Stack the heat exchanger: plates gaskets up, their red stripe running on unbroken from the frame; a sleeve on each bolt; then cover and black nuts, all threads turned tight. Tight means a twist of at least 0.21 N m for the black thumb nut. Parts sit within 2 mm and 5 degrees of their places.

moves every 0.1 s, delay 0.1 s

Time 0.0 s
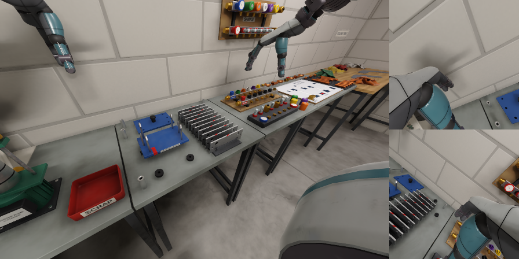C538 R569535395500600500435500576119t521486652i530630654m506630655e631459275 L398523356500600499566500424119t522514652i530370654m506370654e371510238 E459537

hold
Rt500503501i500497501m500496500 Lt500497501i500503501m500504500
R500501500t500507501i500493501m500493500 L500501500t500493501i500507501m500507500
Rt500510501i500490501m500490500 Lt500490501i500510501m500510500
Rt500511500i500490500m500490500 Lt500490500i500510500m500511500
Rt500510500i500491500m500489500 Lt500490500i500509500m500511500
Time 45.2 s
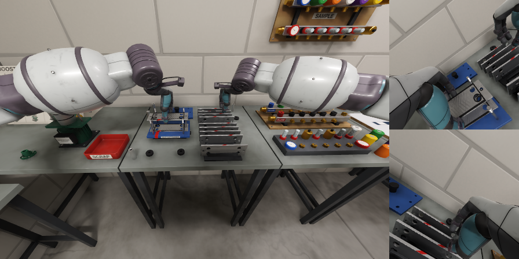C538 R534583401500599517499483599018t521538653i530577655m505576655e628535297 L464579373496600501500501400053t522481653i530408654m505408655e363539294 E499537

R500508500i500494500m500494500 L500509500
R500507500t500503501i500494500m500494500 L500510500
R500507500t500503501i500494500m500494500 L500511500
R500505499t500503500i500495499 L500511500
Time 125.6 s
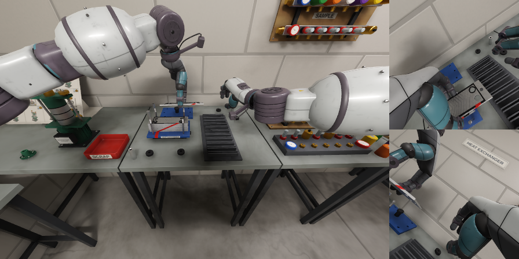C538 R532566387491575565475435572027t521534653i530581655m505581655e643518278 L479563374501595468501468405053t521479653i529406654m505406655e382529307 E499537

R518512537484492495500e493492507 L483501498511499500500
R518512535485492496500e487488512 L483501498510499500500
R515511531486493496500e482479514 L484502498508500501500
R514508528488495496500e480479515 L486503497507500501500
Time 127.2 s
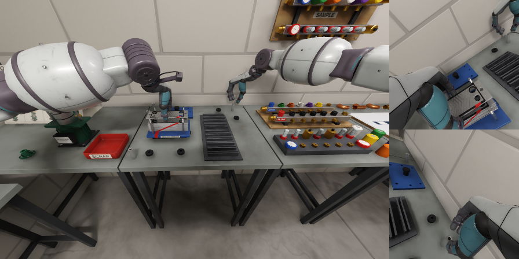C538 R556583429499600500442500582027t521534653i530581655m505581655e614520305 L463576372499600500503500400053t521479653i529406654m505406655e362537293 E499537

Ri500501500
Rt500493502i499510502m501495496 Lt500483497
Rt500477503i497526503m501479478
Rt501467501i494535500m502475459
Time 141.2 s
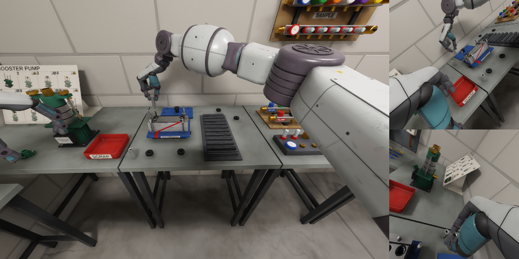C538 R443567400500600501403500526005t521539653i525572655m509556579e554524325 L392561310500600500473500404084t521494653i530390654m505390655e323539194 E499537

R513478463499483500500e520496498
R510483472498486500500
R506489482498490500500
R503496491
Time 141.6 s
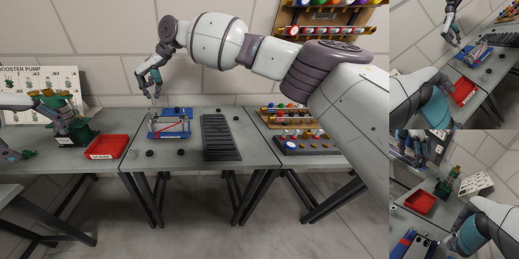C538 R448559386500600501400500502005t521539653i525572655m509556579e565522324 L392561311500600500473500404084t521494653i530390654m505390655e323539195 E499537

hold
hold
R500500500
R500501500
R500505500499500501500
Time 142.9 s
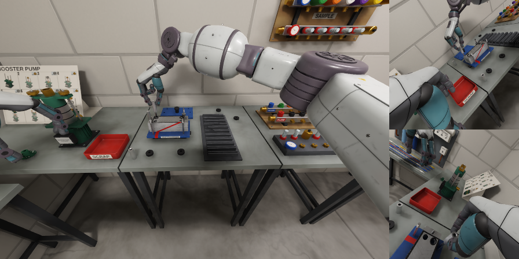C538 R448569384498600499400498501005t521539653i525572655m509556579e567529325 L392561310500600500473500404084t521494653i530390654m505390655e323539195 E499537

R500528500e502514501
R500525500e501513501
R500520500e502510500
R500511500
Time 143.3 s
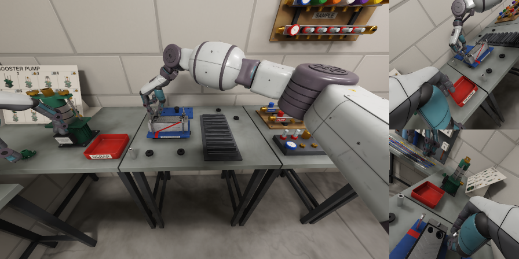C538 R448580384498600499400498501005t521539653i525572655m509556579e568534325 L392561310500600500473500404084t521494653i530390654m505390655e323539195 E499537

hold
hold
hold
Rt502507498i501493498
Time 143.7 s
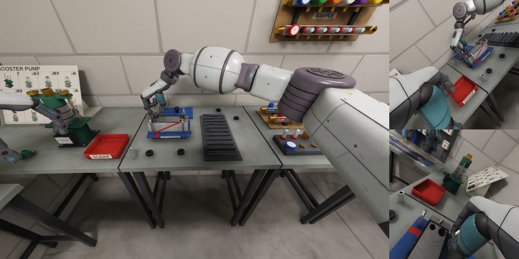C538 R448583385498600499400498501005t521539653i525572655m509556579e568535325 L392561310500600500473500404084t521494653i530390654m505390655e323539195 E499537

R500499500t500502499i500498499
Rt500499500i500501500
R500498500
R500491500t500499500i500501500
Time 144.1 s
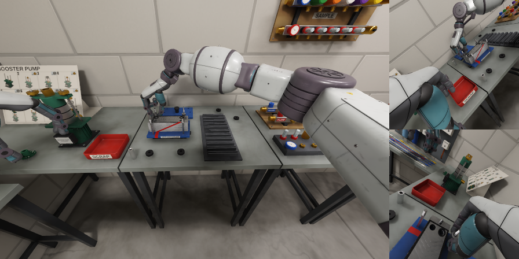C538 R448582384498600499400498501007t522538653i524574655m509556579e568535325 L392561310500600500473500404084t521494653i530390654m505390655e323539195 E499537

R499482501t500499500
R493474508t500497500i500503500
R485474518500501499500t500494500i499508500m500499503e472485502
R476490529t500492500i498511500m500500507e456491503
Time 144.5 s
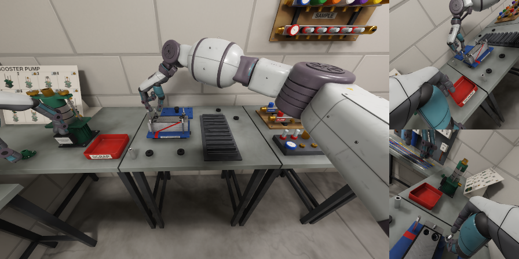C538 R446574387498600499400498501010t521536653i524576655m509556579e565532325 L392561310500600500473500404084t521494653i530390654m505390655e323539195 E499537

R470508536500502498500t500490500i498511500m500500507
R469520538t500493500i499508499m499500507
R472523534501502499500t500497500m499500504
R482522522t500501500m500500503
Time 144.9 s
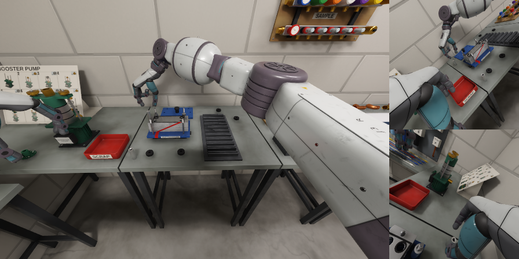C538 R433578403500600498400500504026t521526653i523589654m508555589e535534326 L392561310500600500473500404084t521494653i530390654m505390655e323539195 E499537

R491519511t500501500m500500502
R498512504m500500502
Rm500500502
hold
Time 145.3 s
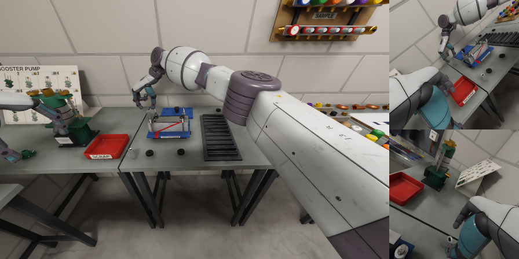C538 R431584406500600499400500505026t521527653i523590654m508555591e529537325 L392561311500600500473500404084t521494653i530390654m505390655e323539195 E499537

Rm500499502
R500501500t500502500i499500500
R500505501t500505500i500497500
R500510501t500505500
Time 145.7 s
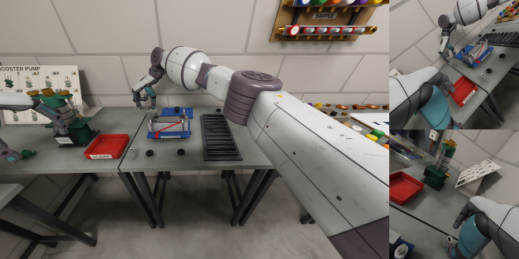C538 R431584406500600500400500505024t521528653i522590654m508554593e530537325 L392561311500600500473500404084t521494653i530390654m505390655e323539195 E499537

R500513500t500504500i500496500e502503500
R500514500501500499500t500504500i500497500
R500513501t500504500i500497500
R499512500t500504500i501497500
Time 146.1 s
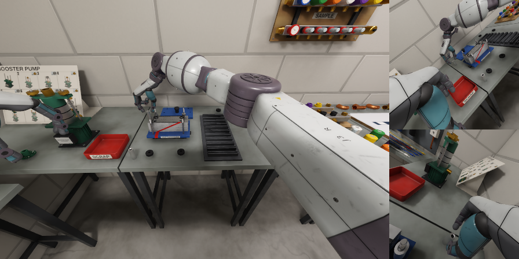C538 R431589407501600500400501505016t522533653i523586654m508554593e530538325 L392561310500600500473500404084t521494653i530390654m505390655e323539195 E499537

Rt500504500i501497500
R500501500t500504500i500497500
Rt500504500i500497500
Rt500504500i500497500
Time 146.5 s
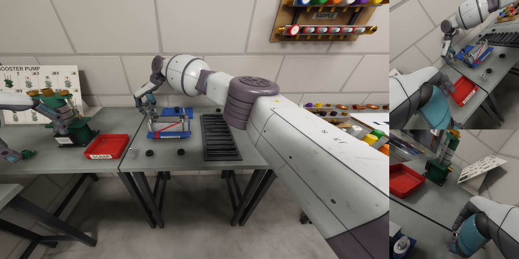C538 R431592407501600500400501505010t522538653i523582654m508554593e530540325 L392561310500600500473500404084t521494653i530390654m505390655e323539195 E499537

Rt499504500i500497500
Rt499504500i500497500
Rt500504500i500497500
Rt500504500i500496500
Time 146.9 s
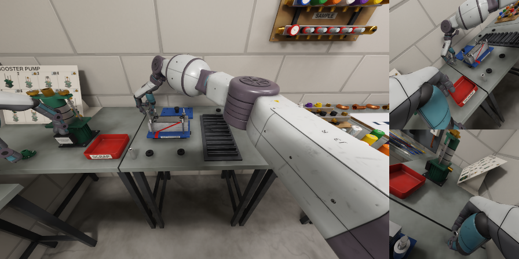C538 R431592407501600500400501505003t521543653i523579655m508554593e530540325 L392561310500600500473500404084t521494653i530390654m505390655e323539195 E499537

Rt500502499i500499500
R500499500t501505498i501495499m500500497
R500492499t501509497i501492498m500499496
R502484496
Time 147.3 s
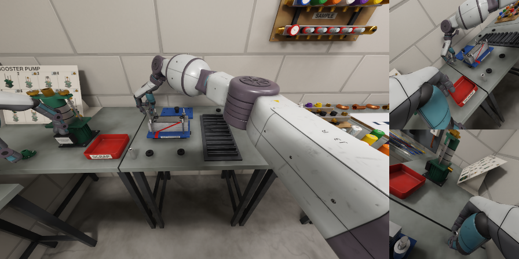C538 R431591407501600500400501505002t521544653i524578655m509554591e530540325 L392561310500600500473500404084t521494653i530390654m505390655e323539195 E499537

R506474486t501509498i501491498m500500496
R510469476m500500496e537481503
R513467468m500500496e545478501
R515468463499499501500m500500496e545480500
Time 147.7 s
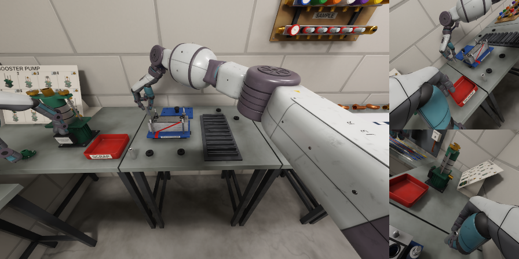C538 R434578397501600501400501505001t521545653i523577655m509554586e544532326 L392561310500600500473500404084t521494653i530390654m505390655e323539195 E499537

R516470461e543481498
R516472460499499500500m500500496e540483496
R517475458499499500500e538484495
R517478456499498500500m500501497e537485493
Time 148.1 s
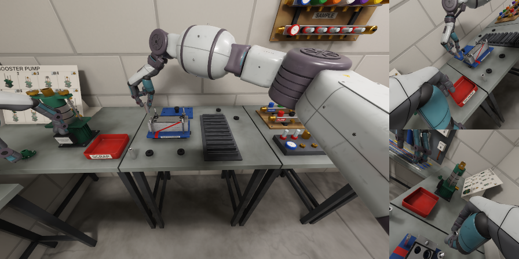C538 R441566380501600502400501503001t521545653i523577655m509554581e563524325 L392561310500600500473500404084t521494653i530390654m505390655e323539195 E499537

R517480458e534485492
R515483461e529486492
R512489469e522493494
R508492479499499500500e514496496
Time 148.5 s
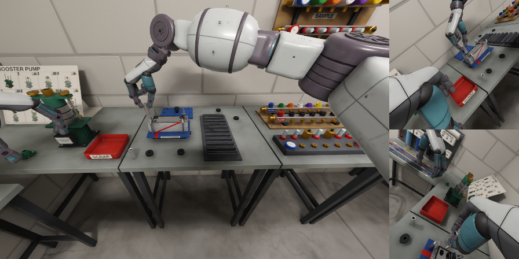C538 R447560365501600502400501502001t521545653i523577655m509555579e574519322 L392561311500600500473500404084t521494653i530390654m505390655e323539195 E499537

R504496490e506496498
hold
hold
R499501500499500500500
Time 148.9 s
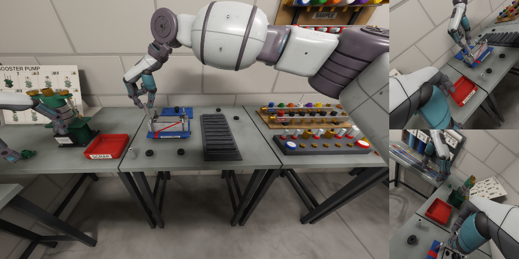C538 R449558361501600501400501502001t521545653i523577655m509555579e578517321 L392561310500600500473500404084t521494653i530390654m505390655e323539195 E499537

hold
R500500500
R502501500499500502500
R504503501499500505500
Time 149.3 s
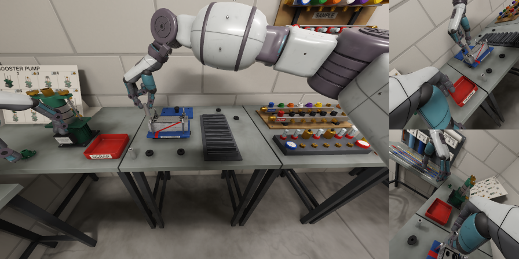C538 R449558361500600500400500502001t521545653i523577655m509555579e578518321 L392561310500600500473500404084t521494653i530390654m505390655e323539195 E499537

R505507501499500505500
R503512500499500503500
R501515500499500502500
R500513500
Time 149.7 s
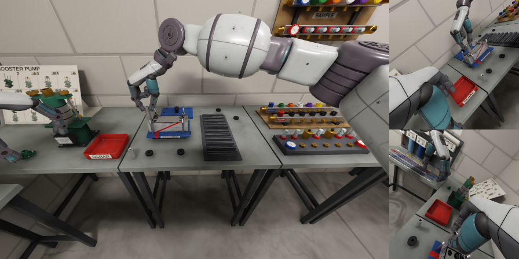C538 R450562361494600499400494502001t521545653i523577655m509555579e581522321 L392561310500600500473500404084t521494653i530390654m505390655e323539195 E499537

R500515500
R500521500e500506501
R500528500
R500530500501500500500
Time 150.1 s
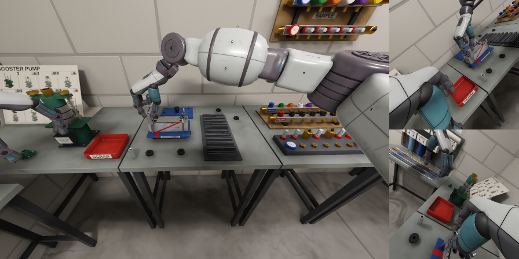C538 R450570361494600499400494502001t521545653i523577655m509555579e582526321 L392561310500600500473500404084t521494653i530390654m505390655e323539195 E499537

R500531500
R500526501e500511501
R500518500
R500507500
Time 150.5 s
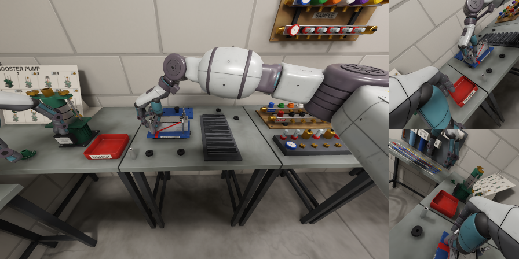C538 R450582361494600499400494502001t521545653i523577655m509555579e583533321 L392561311500600500473500404084t521494653i530390654m505390655e323539195 E499537

hold
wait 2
Rt501504499i500496499
Rt500499500i500499500
R500499500i500501500
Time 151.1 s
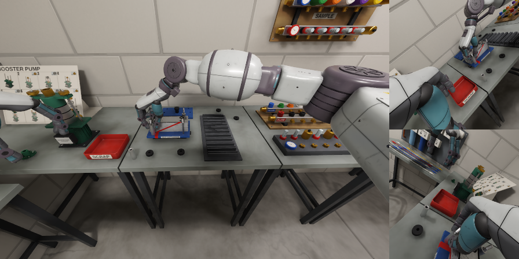C538 R450583361494600499400494502002t521544653i523577655m509555579e583533321 L392561311500600500473500404084t521494653i530390654m505390655e323539195 E499537

R500498500
R499492499t500499500i500501500
R498486496i500501500
R492485485500500499500t500495500i499505500m500500501
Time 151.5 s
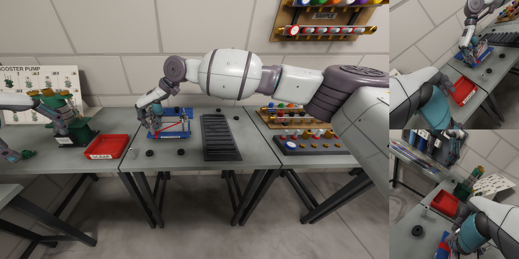C538 R450582361494600499400494502004t520543653i523579655m509555579e583533321 L392561311500600500473500404084t521494653i530390654m505390655e323539195 E499537

R486490473500501498500t501490500i499508500m500499506e494482500
R480500465500501498500t501487500i499510500m500499505e490483501
R478508460500501498500t501489500i499508500m500497506e487487502
R479513461500501498500i499504500m500500507e486488502
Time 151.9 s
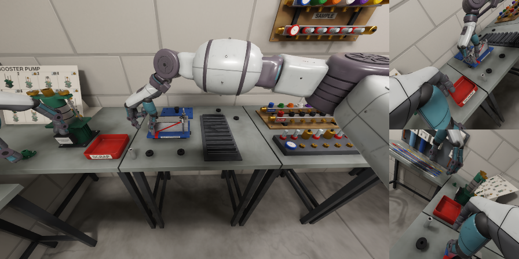C538 R443579349497600499400497503020t521531654i522588655m509554585e579525322 L392561311500600500473500404084t521494653i530390654m505390655e323539195 E499537

R482511465500502498500i500500499m500501507e485489502
R485508472500501498500
R490506481
R495502491i500499500m500500501
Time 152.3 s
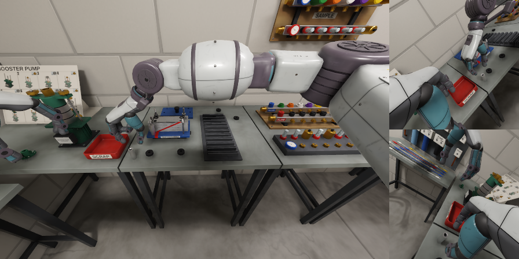C538 R436583335500600500400500504025t521527653i522590654m509554592e574522323 L392561310500600500473500404084t521494653i530390654m505390655e323539195 E499537

hold
hold
hold
R500506500500501500500t500503500i500499500
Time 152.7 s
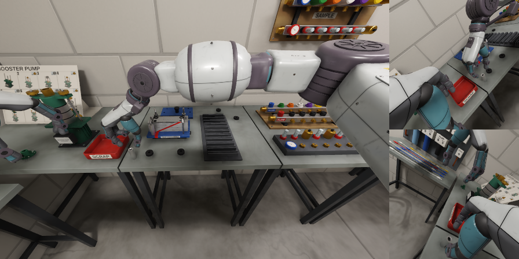C538 R435583333500600500400500504024t521527653i522589654m509554592e574522322 L392561310500600500473500404084t521494653i530390654m505390655e323539195 E499537

R500511500t500506500i500496500
R500514501
R500515501t500505500i501496500e499505501
R500515501t500505500i501496500e498505501
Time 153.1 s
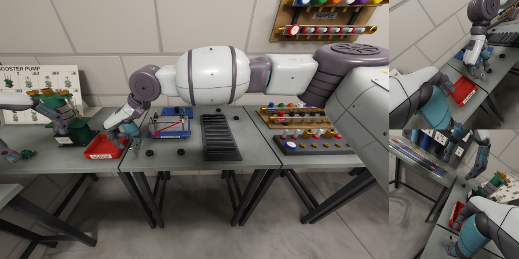C538 R435587334500600500400500505018t522532653i522586655m509554592e574524323 L392561310500600500473500404084t521494653i530390654m505390655e323539195 E499537

R499512500i501496500e499506501
R499506500t500504500i500496500e498504501
R500502500t500504500i500496501
Rt500505500i500496501
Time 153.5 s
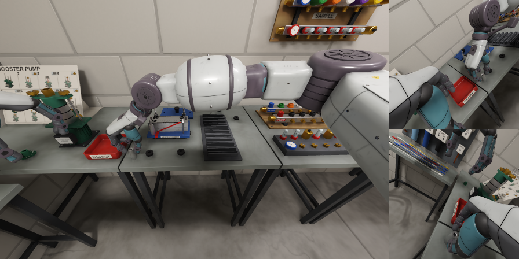C538 R435592334500600500400500505011t522537653i523582655m509554592e573526323 L392561310500600500473500404084t521494653i530390654m505390655e323539195 E499537

Rt499505500i500495500
Rt500505500i501493500
Rt500502500i501493500
Rt501503499i501496499
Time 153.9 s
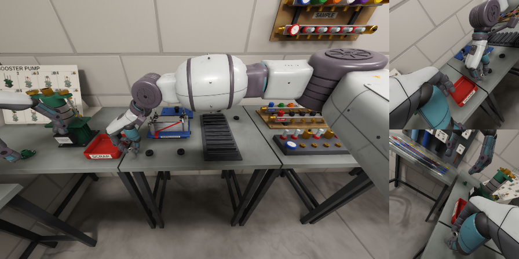C538 R435592334500600500400500505004t521542654i523577656m509554592e573525323 L392561310500600500473500404084t521494653i530390654m505390655e323539195 E499537

R500501500t501507497i501494497m500500497
Rt501511496i501492496m500499496
R501499500i501491497m500500496
R502491501m500500496
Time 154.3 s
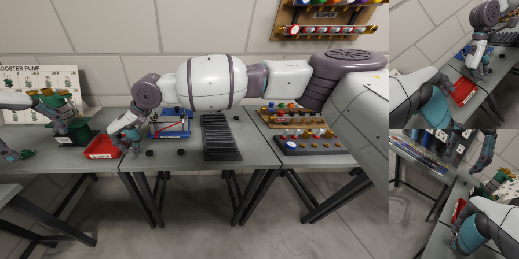C538 R435592334500600500400500505002t521543653i524575655m509554589e573526323 L392561310500600500473500404084t521494653i530390654m505390655e323539195 E499537

R506482504t502509498m500500496
R517475510m500500496e515491495
R529473516e525490492
R537473521500499500500m500500496e532494490
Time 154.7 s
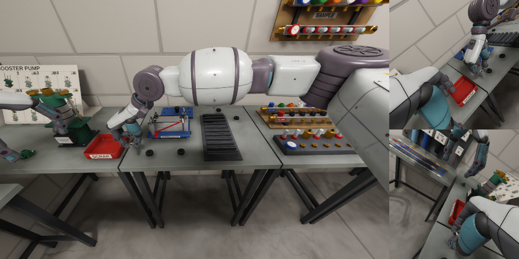C538 R440584337500600500400500505002t521543653i524575655m509554584e580522321 L392561310500600500473500404084t521494653i530390654m505390655e324539195 E499537

R541474524e531499490
R542475525m500500496e531499489
R542476525499499500500e531499488
R542476524m500501498e528498488
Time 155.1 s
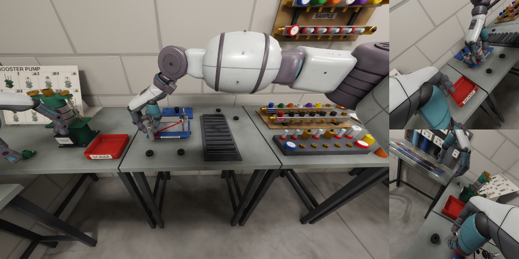C538 R455574346499600500400499504002t521543653i524575655m509554581e591522318 L392561311500600500473500404084t521494653i530390654m505390655e323539195 E499537

R542476524500499499500e524499489
R541477523500499499500e520497490
R537478522e519498490
R529484517e513499493
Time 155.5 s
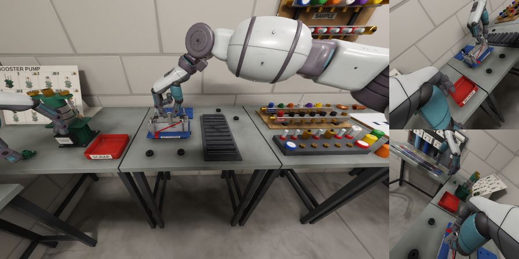C538 R476562357499600500400499503002t521543653i524575655m509555579e604521311 L392561310500600500473500404084t521494653i530390654m505390655e323539195 E499537

R519488512500499499500e508497495
R509494506
hold
hold
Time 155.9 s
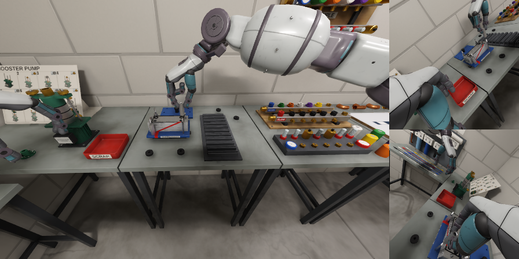C538 R483558361499600500400499502002t521543653i524575655m509555579e606521310 L392561310500600500473500404084t521494653i530390654m505390655e323539195 E499537

R500500500
R500501500
R501506501501500502500
R501511501501500503500
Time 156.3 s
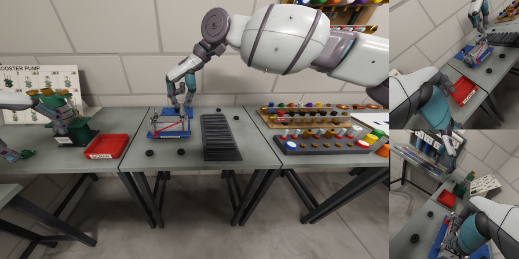C538 R483558361500600500400500502002t521543653i524575655m509555579e606520310 L392561310500600500473500404084t521494653i530390654m505390655e323539195 E499537

R501513501
R500512501t503509498m500501500
R500512500
R500513500
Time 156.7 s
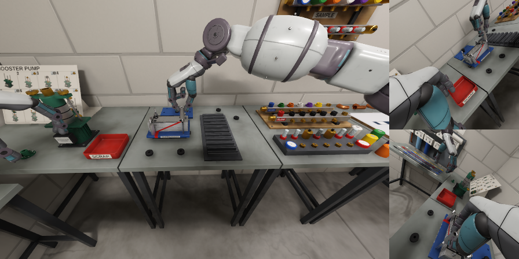C538 R483563362497600501400497502002t521543653i524575655m509555579e607524310 L392561310500600500473500404084t521494653i530390654m505390655e323539195 E499537

R500519500e502508500
R500525500e502509500
R500529500e502510500
R500529500
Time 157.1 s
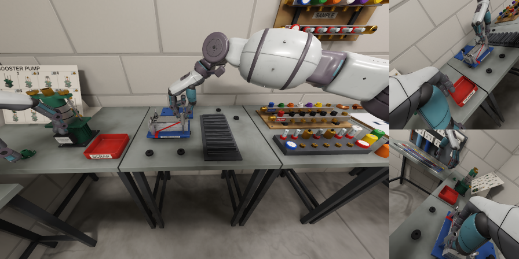C538 R483571362497600501400497502003t522543653i524575655m509556579e608528310 L392561310500600500473500404084t521494653i530390654m505390655e323539195 E499537

R500526500
R500520500
R500510500
R500503500
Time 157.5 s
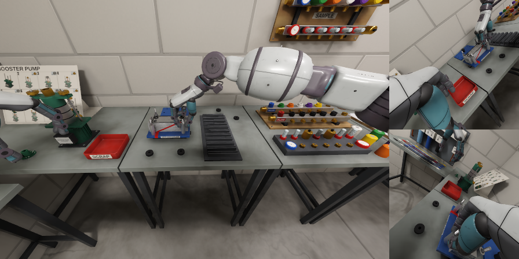C538 R483583362497600501400497502003t522543653i524575655m509556579e609534310 L392561310500600500473500404084t521494653i530390654m505390655e323539195 E499537

hold
hold
Rt502507498i501493498 L505501508t500496500i500502500m501502500
R500499500t500502499i500498499 L512502517500499500500t500492500i500506500m501505500
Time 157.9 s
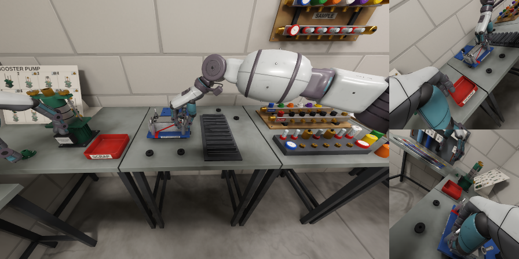C538 R483583362497600501400497502003t522543653i524575655m509556579e609534311 L393561312500600500473500404083t521493653i530390654m505391655e323539197 E499537

Rt500499500i500501500 L520503529501498500500t500489500i500509500m500508500
R500498501 L526503538501497500500t500489500i500510500m500510500
R500491501t500499500i500501500 L529503543501497500500t500490500i500511500m500511500
R501481501e500489499 L531503544501497500500t500499500i500501500m500501499
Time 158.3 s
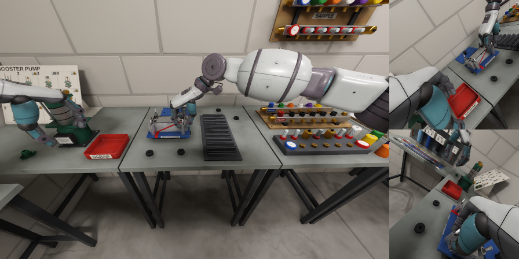C538 R483581362497600501400497502005t522541653i524577655m509556579e609533310 L403562327500600501477501403058t522480653i530403654m506402655e324538217 E499537

R506469503t500497500i499503500e502485498 L531503544501496500500t500496500i500503500m500501499e511496558
R514465508t500493500i499506500m500499503e504485496 L531503545502496500500t500501500i500502500m500503500
R528479517t500490500i499509500m500498505e510493493 L532503545502497500500t500497500i500504500
R541498524t500489500i499510500m500499509 L532504545501497500500t499500500i500501500m500499500
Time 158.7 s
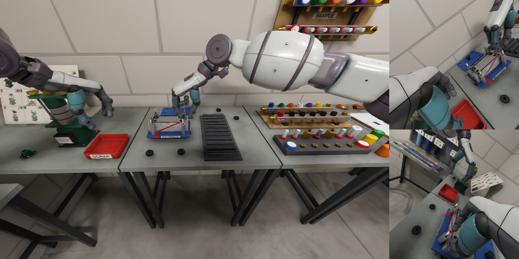C537 R490569366497600501400497502014t522534653i523583655m509555582e611528309 L417564346500600502482502402053t522479653i529406655m506405654e330536243 E499537

R547510528499501499500i499506500m500500508 L532504546501496500500t500495500i500503500m500499500
R547512529m500500508e515510491 L532504546502496500500t500499500i500501500m500502500
R546511528500501499500m500499504e513507492 L531504545502496500500t500499500i500501500m500502500
R545510527m499500503e511508493 L530503545502496500500t500501500i500499500m500502500
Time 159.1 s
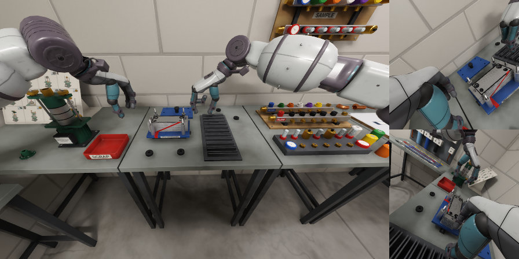C538 R510573378498600500400498503024t521527653i522589655m509554591e618532304 L430565366500600502488502401050t521477653i529407655m506406654e340536266 E499537

R545510528e508507495 L531503545502497500500
R546511528500501499500m500501501e506506496 L531504545502497500500
R546511528e505506496 L530506545502496500500
R546510528e502505499 L530507545502496500500
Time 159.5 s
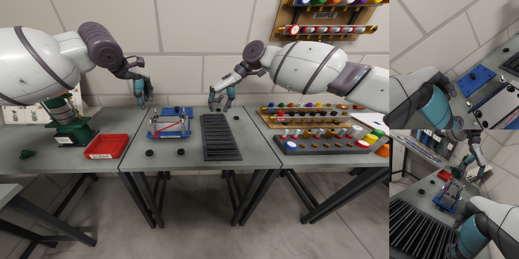C538 R530578390498600500400498504025t521527653i522590655m509554593e621536302 L444567386500600504493504400050t521477653i529407655m506407654e354536285 E499537

R546511527500501499500e501506499 L530513544501497500500
R545511527e498505502 L529518543501497500500
R541514526e495506504 L527524541502496500500
R535520522e495508503 L525529539502496500500
